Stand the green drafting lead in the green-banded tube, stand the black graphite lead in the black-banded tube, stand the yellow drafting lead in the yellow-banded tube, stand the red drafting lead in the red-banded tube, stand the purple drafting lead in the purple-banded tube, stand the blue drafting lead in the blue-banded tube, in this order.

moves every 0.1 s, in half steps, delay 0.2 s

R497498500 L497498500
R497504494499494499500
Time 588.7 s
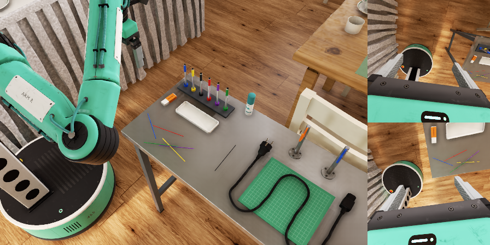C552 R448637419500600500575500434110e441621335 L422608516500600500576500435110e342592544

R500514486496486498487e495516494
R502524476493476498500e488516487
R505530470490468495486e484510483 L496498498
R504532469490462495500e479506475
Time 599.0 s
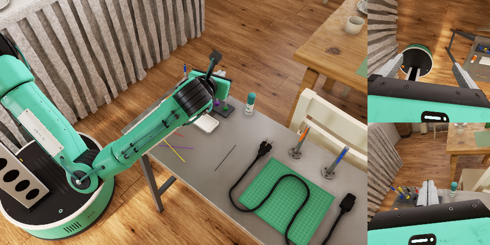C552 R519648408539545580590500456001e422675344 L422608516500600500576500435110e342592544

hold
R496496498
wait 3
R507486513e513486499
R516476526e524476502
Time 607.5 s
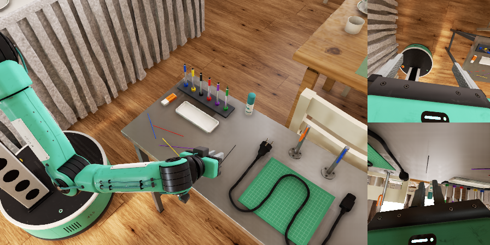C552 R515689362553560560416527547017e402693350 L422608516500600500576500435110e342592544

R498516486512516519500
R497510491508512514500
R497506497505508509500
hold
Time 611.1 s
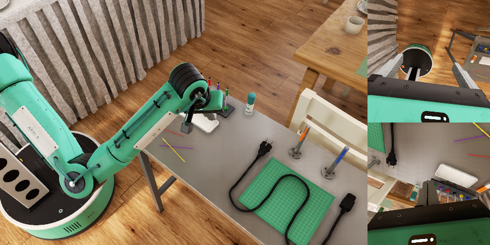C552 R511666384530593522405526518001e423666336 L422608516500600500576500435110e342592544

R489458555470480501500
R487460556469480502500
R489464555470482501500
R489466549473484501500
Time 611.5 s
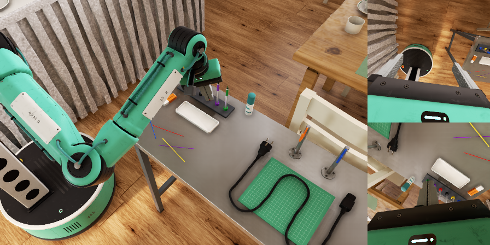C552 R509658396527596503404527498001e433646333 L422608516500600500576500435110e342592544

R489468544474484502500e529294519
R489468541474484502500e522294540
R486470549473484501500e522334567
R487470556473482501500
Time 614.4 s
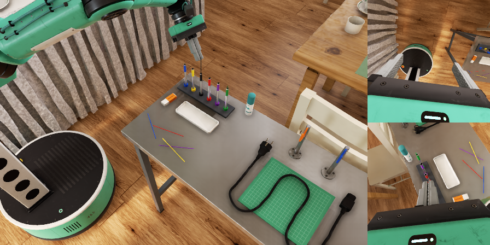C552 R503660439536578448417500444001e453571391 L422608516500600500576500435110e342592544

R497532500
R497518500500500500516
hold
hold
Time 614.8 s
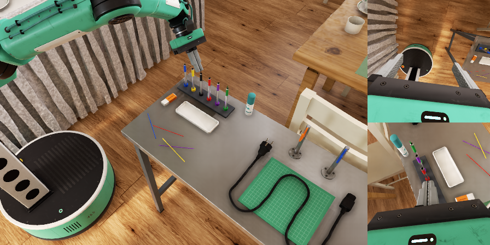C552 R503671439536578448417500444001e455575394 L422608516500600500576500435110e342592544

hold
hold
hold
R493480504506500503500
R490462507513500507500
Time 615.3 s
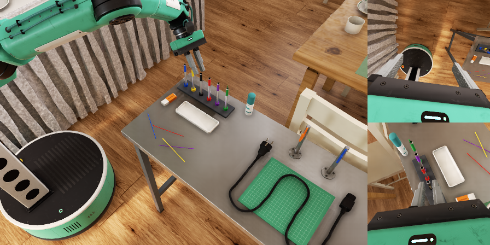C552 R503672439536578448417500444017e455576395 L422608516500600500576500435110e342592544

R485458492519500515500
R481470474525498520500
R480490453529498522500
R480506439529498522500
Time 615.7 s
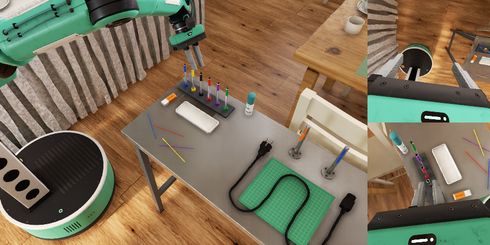C552 R502666439531583454417500444017e454574387 L422608516500600500576500435110e342592544

R479516434529498522500e484570375
R479518434529498522500
R482520434529498522500
R482520434529498522500
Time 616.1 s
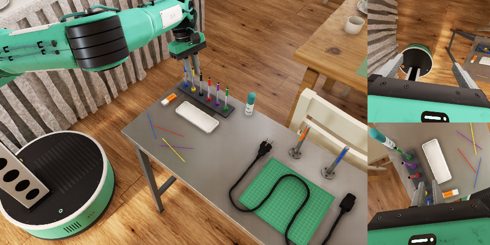C552 R498667427517595474418499442017e451584360 L422608516500600500576500435110e342592544

R482522434529498522500
R483524436529498522500
R483526436528498523500
R483526433526498522500
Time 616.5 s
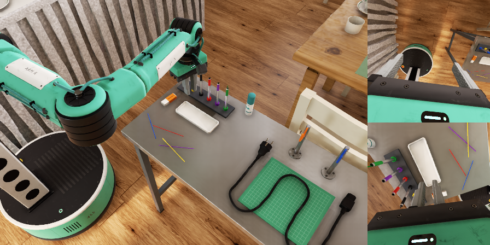C552 R495671412502600496420499441017e442610336 L422608516500600500576500435110e342592544

R485526432526498522500
R485526432526498522500e452572482
R485526432526498522500e460536478
R486528430528498523500e467514476
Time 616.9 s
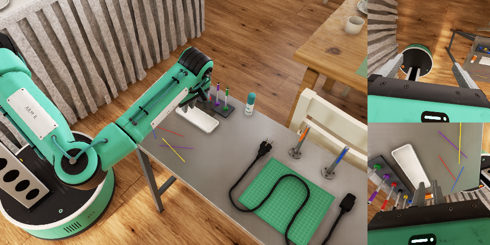C552 R492677399485597517421499439017e430642329 L422608516500600500576500435110e342592544

R486528430528498523500e472500477
R486530433529498522500e479490478 L496498501
R486532436528498521500e488486484
R488534440526498522500e499486493
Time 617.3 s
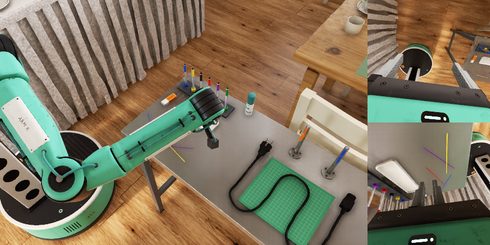C552 R490684384469588537422499437017e422648324 L422608516500600500576500435110e342592544

R490534449525498520500e507484499
R491532459521500516500e511490503
R492524474514500512500
R493516487508500506500
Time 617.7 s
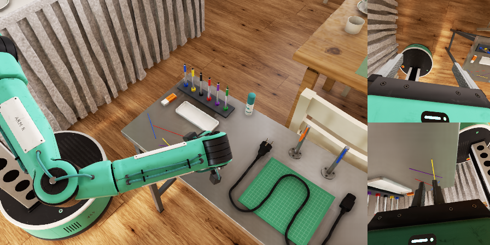C552 R488691372456573553423500436017e420646321 L422608516500600500576500435110e341592544

R496506496504500502500
hold
R497498500
hold
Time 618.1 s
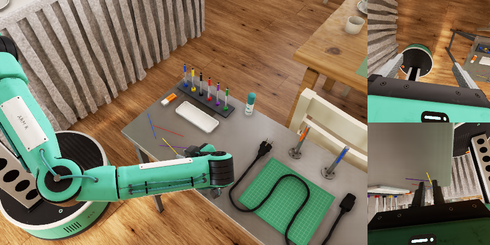C552 R487696368453566559423501436017e421646322 L422608516500600500576500435110e342592544

R497500500
R499510499499498501500
R497520497
R499520499
R497514500
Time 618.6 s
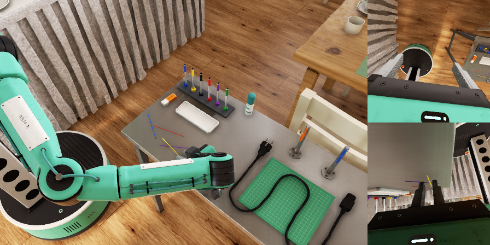C552 R487697368452566558424500436017e421646323 L422608516500600500576500435110e342592544

R497506500
hold
hold
R497504500500500500483
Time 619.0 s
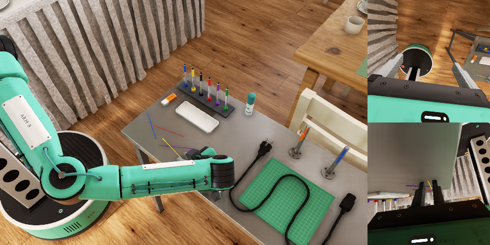C552 R487700368451566558424500435017e422647324 L421607516500600500576500435110e342592544

L499498499
hold
R496504501
hold
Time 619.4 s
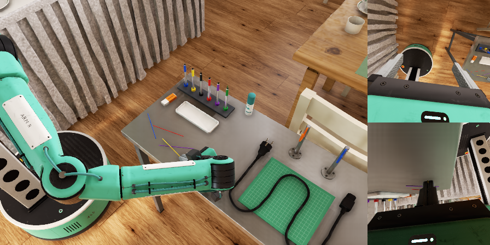C552 R487700367451565558424500435001e423647324 L422608516500600500576500435110e342592544

hold
R494490503494500497500
R496474507492500494500
R498450516488500487500
R498434524482498481500
R498426535477498475500
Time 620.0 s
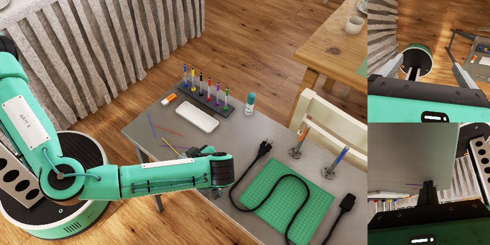C552 R487698368452568556424500435001e422646323 L422608516500600500576500435110e342592544

R500426544474496472500
R503430550474496472500
R503432555472496474500
R504436560471498472500
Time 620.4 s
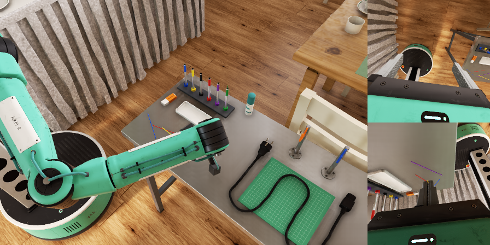C552 R488684375464583543425502434001e419642319 L421607516500600500576500435110e342592544

R504438562473498471500
R504440562473496471500
R504442565474496472500
R505446567474496472500
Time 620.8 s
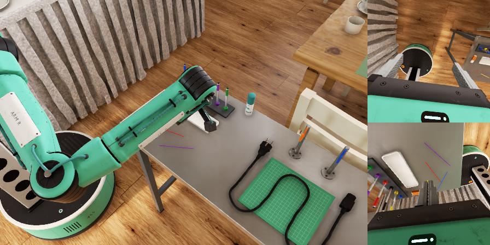C552 R489671388481595524427503432001e424636321 L422608516500600500576500435110e342592544

R505448567474498472500
R505450569471498472500
R505452572471496472500
R506456574473496471500
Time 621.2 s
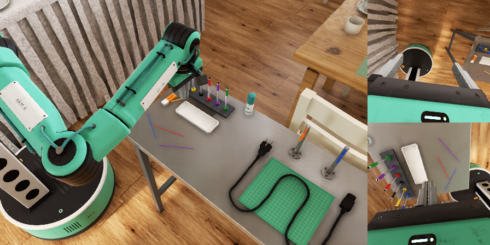C552 R490660402501600504429503430001e434624327 L422608516500600500576500435110e342592544

R506458574474496472500
R508462575474496472500
R508464578474496472500
R506470579473496471500e534396608
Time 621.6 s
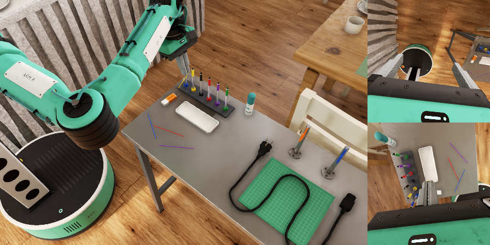C552 R492651418521596483431502427001e445606340 L422608516500600500576500435110e342592544

R506476577473498471500e525394622
R507480568477498475500e514410616
R506488555481498480500e508438602
R503494538486498485500e505462575
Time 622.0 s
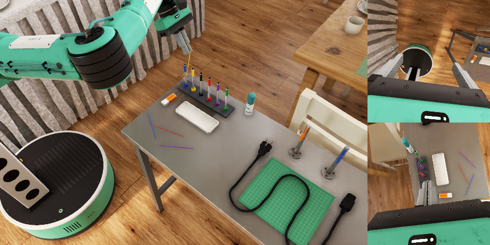C552 R494645435541584465433501425001e452585363 L422608516500600500576500435110e342592544

R501498524492498491500e501474551
R498498510496498496500
R497498503
hold
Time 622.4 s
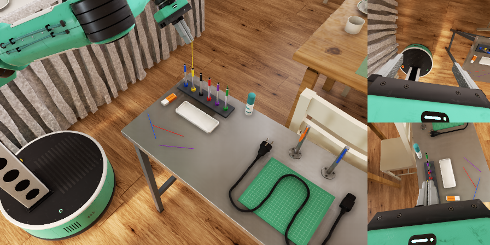C552 R496644444550575456434500425001e453575379 L422608516500600500576500435110e342592544

hold
R496498498503500500500
R496500498
R496506498
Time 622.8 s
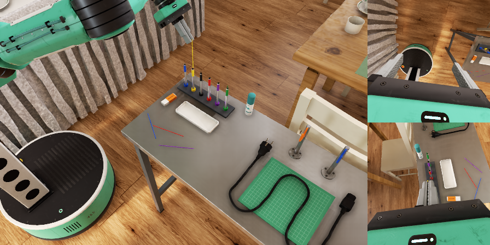C552 R496644444551574456435500424001e453574380 L422608516500600500576500435110e342592544

R496514498
R497524500
R497532500
R497544500
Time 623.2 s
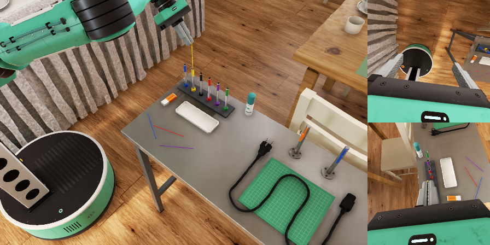C552 R496646444551575457435501424001e453575379 L422608516500600500576500435110e342592544

R496558501
R494568500501500501500
R496568498e506506536
R499560499e505502537
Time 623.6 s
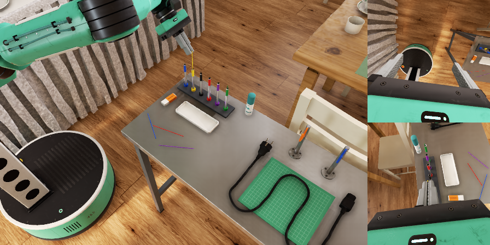C552 R495657445551575457435501424001e455578382 L422608516500600500576500435110e342592544

R497546500
R496532498
R496518498500500500516
R497506500
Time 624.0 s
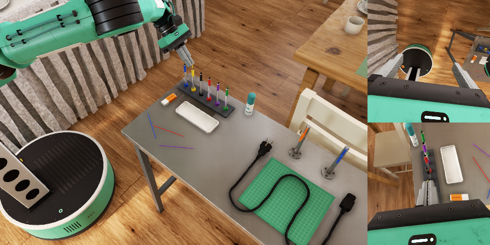C552 R496670444550575457435500424001e456580388 L422608516500600500576500435110e342592544

hold
hold
hold
hold
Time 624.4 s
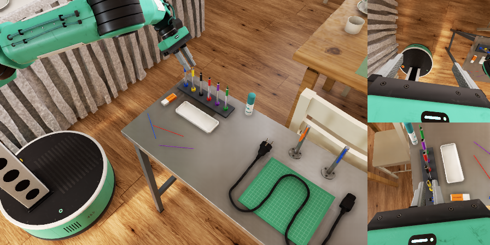C552 R496672444550575457435500424017e457581389 L422608516500600500576500435110e342592544

R493478504504498504500
R486462505508498512500
R482460495514498520500
R479472478518496527500
R481490463519494532500
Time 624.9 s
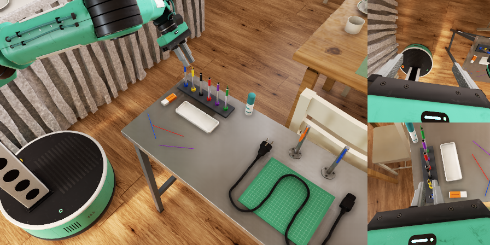C552 R494667445546580461435500424017e456579385 L422608516500600500576500435110e342592544

R484508451519494532500
R487518449519494532500
R486520450520494530500
R486520450520496530500
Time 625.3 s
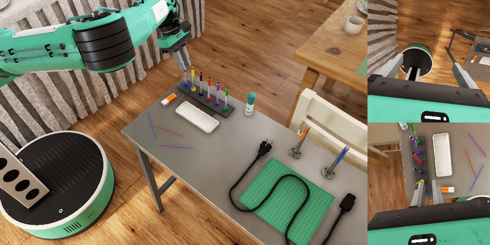C552 R491666437528592474439496421017e454584367 L422608516500600500576500435110e342592544

R487522449519496532500
R489522450519494532500
R490522452520494530500
R489524450520496530500
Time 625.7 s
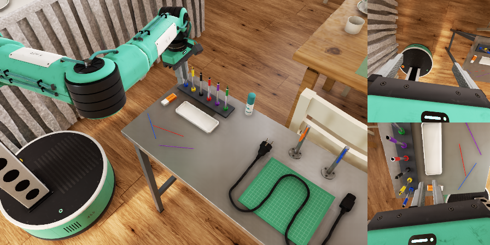C552 R489671426507599489443495418017e449597349 L422608516500600500576500435110e342592544

R490524449519496532500
R491526450519494532500
R491526450519494532500
R490526452519494532500
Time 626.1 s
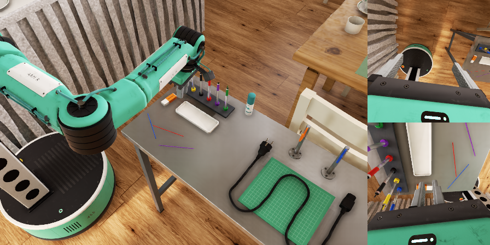C552 R488677415484599504448495415017e443611337 L422608516500600500576500435110e342592544

R490528452519494532500
R490530452519496532500
R493530452519496532500
R491532453519494532500
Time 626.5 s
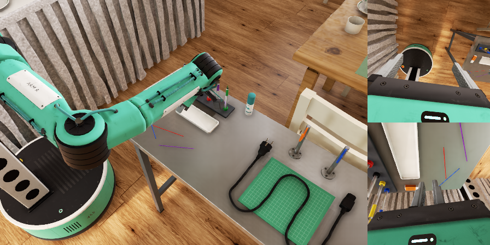C552 R486683405461591517453496412017e439618333 L422608516500600500576500435110e342592544

R491534456519494532500
R493532463518496527500
R495526472515496522500
R496518482509498516500
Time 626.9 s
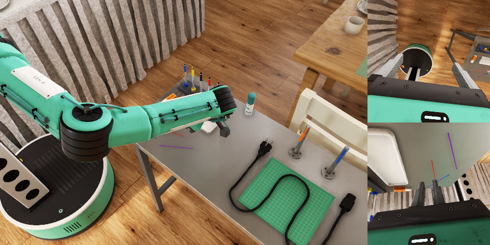C552 R485691395441576527457498410017e442615335 L422608516500600500576500435110e342592544

R496512490505498509500
hold
R496498498501500501500
hold
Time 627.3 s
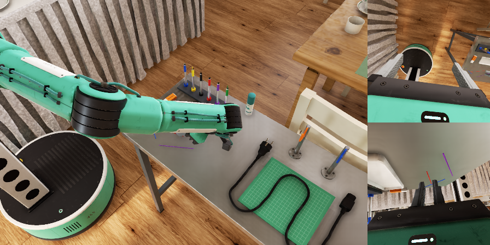C552 R485695392433568531458501409017e448609344 L422608516500600500576500435110e342592544

hold
R496510501499500499500
R494522500
R496524498
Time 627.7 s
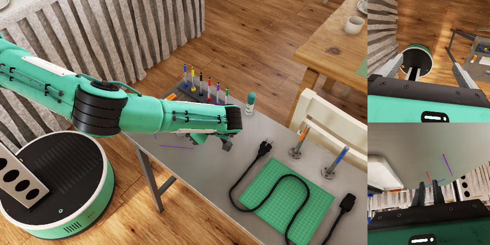C552 R485696392433567531458501409017e448609345 L422608516500600500576500435110e342592544

R496516498499500499500
R496506498
R496502498499500499483
hold
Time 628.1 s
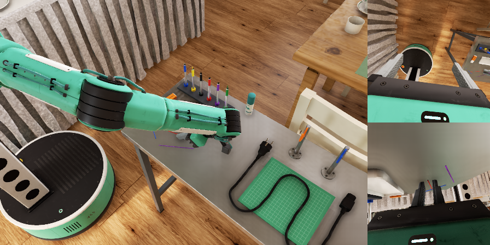C552 R485700393433568531459500409017e450608348 L422608516500600500576500435110e342592544

hold
hold
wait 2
R493488498500500497500
R494474500499498493500
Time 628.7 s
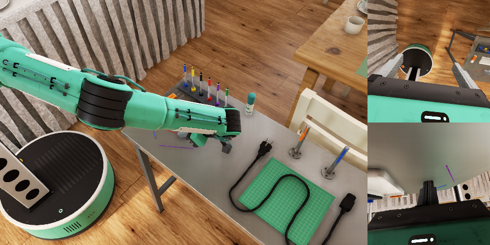C552 R485700393433568531459500409001e450608349 L422608516500600500576500435110e342592544

R497454506499494484500
R500444511498490477500
R500442514499488470500
R502442517498486466500
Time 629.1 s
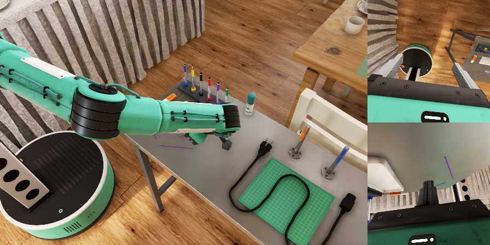C552 R485695393437572529460502408001e446610342 L422608516500600500576500435110e342592544

R507444519498486463500
R509444519498486463500
R509444521498486463500
R511446523498486463500
